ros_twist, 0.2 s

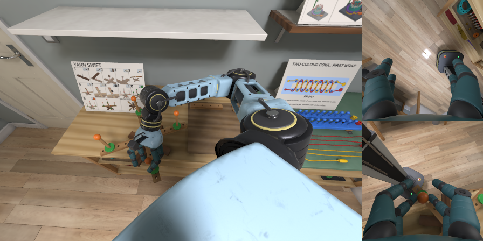R 278 -40 220, -27 51 -81, 88 47 0, 36, tips 19 -26 131, 19 26 131, -19 18 133, -19 -18 133. L 430 517 343, 0 0 -100, 0 -100 0, 112, tips 19 66 131, 19 -66 131, -19 -66 131, -19 66 131. Base. Head -42 55. Camera 107 -47 640, 43 -39 -82, -67 -75 0

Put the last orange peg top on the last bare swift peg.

right_twist: {linear: {x: 0.000, y: 0.000, z: 0.000}, angular: {x: 0.00, y: 0.00, z: 0.00}}
right_gripper: {position: 0.036}
right_thumb: {thumb_x: 0.000, thumb_y: 0.000, thumb_z: 0.000}
right_index: {index_x: 0.000, index_y: 0.000, index_z: 0.000}
right_middle: {middle_x: 0.000, middle_y: 0.000, middle_z: 0.000}
right_ring: {ring_x: 0.000, ring_y: 0.000, ring_z: 0.000}
left_twist: {linear: {x: 0.000, y: 0.000, z: 0.000}, angular: {x: 0.00, y: 0.00, z: 0.00}}
left_gripper: {position: 0.112}
left_thumb: {thumb_x: 0.000, thumb_y: 0.000, thumb_z: 0.000}
left_index: {index_x: 0.000, index_y: 0.000, index_z: 0.000}
left_middle: {middle_x: 0.000, middle_y: 0.000, middle_z: 0.000}
left_ring: {ring_x: 0.000, ring_y: 0.000, ring_z: 0.000}
cmd_vel: {linear: {x: 0.000, y: 0.000}, angular: {z: 0.00}}
head: {pan: 0.00, tilt: 0.00}
